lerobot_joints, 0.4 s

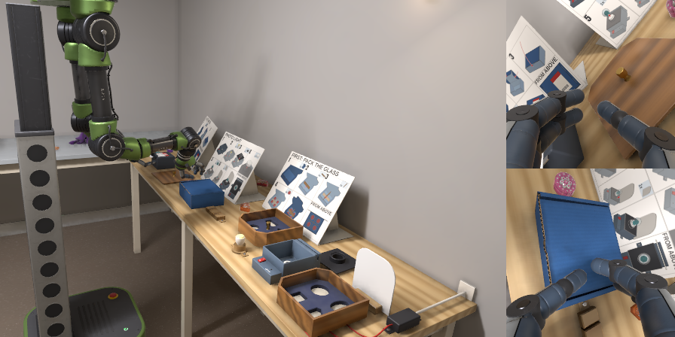R joints -10 -3 98 27 -96 6, 499 -49 153, 55 42 -72, 83 -19 52, 16, tips 0 -13 145, 12 9 147, -12 31 146. L joints 56 -2 74 44 -82 -54, 459 433 103, 95 -14 -29, -32 -55 -77, 14, tips 0 16 146, 12 -15 147, -12 -15 147. Torso joints 758. Base. Camera -154 -1625 714, 50 82 -29, 86 -51 6
{"right_j1.pos": -10.3, "right_j2.pos": -3.5, "right_j3.pos": 97.9, "right_j4.pos": 27.3, "right_j5.pos": -95.6, "right_j6.pos": 6.2, "right_grip.pos": 13, "right_thumb_x.pos": 0.0, "right_thumb_y.pos": -12.6, "right_thumb_z.pos": 145.2, "right_index_x.pos": 11.5, "right_index_y.pos": 9.2, "right_index_z.pos": 146.7, "right_middle_x.pos": -11.5, "right_middle_y.pos": 31.3, "right_middle_z.pos": 146.1, "left_j1.pos": 56.3, "left_j2.pos": -2.1, "left_j3.pos": 74.3, "left_j4.pos": 44.2, "left_j5.pos": -82.4, "left_j6.pos": -53.7, "left_grip.pos": 11, "left_thumb_x.pos": 0.0, "left_thumb_y.pos": 16.0, "left_thumb_z.pos": 145.6, "left_index_x.pos": 11.5, "left_index_y.pos": -15.2, "left_index_z.pos": 146.8, "left_middle_x.pos": -11.5, "left_middle_y.pos": -15.0, "left_middle_z.pos": 147.0, "t1.pos": 757.5, "forward.pos": 0.0, "left.pos": 0.0, "turn_left.pos": 0.0}

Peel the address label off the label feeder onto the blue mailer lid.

{"right_j1.pos": -10.3, "right_j2.pos": -3.5, "right_j3.pos": 97.9, "right_j4.pos": 27.3, "right_j5.pos": -95.6, "right_j6.pos": 6.3, "right_grip.pos": 6, "right_thumb_x.pos": 0.0, "right_thumb_y.pos": -6.3, "right_thumb_z.pos": 146.2, "right_index_x.pos": 11.5, "right_index_y.pos": 4.2, "right_index_z.pos": 146.7, "right_middle_x.pos": -11.5, "right_middle_y.pos": 31.5, "right_middle_z.pos": 146.1, "left_j1.pos": 63.1, "left_j2.pos": 6.1, "left_j3.pos": 66.5, "left_j4.pos": 34.3, "left_j5.pos": -73.1, "left_j6.pos": -70.0, "left_grip.pos": 11, "left_thumb_x.pos": 0.0, "left_thumb_y.pos": 15.8, "left_thumb_z.pos": 145.7, "left_index_x.pos": 11.5, "left_index_y.pos": -15.0, "left_index_z.pos": 147.2, "left_middle_x.pos": -11.5, "left_middle_y.pos": -15.2, "left_middle_z.pos": 147.1, "t1.pos": 757.6, "forward.pos": 0.0, "left.pos": -0.1, "turn_left.pos": 0.0}
